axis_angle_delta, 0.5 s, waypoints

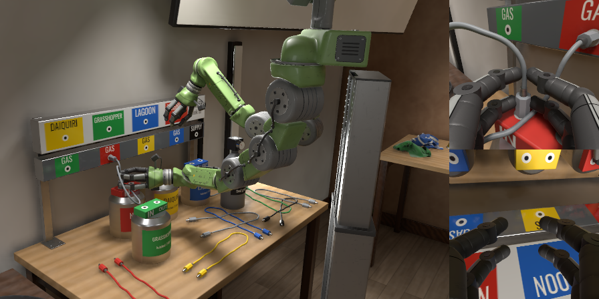R 572 -301 392, 51 -2 -86, 34 92 18, 34, tips 18 -25 147, 18 25 146, -18 25 146, -18 -25 147. L 684 -47 222, 94 34 -2, 34 -94 0, 3, tips 19 9 146, 18 -10 146, -18 -14 146, -18 13 145. Base. Camera 38 1268 767, 19 -94 -28, -98 -21 4

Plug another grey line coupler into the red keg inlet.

right position: 0.1 0.1 -0.1; rotation: -0.69 0.72 0.10 0.1; gripper: 3.3; thumb: 0.0 0.0 0.0; index: 0.0 0.0 0.0; middle: 0.0 0.0 0.0; ring: 0.0 0.0 0.0
left position: 0.3 0.3 -0.5; rotation: 0.89 0.39 0.24 0.5; gripper: 2.6; thumb: 0.0 1.2 0.1; index: 0.0 -1.1 0.0; middle: 0.0 -0.7 0.1; ring: 0.0 1.0 0.2
base: 0.0 0.0 0.0
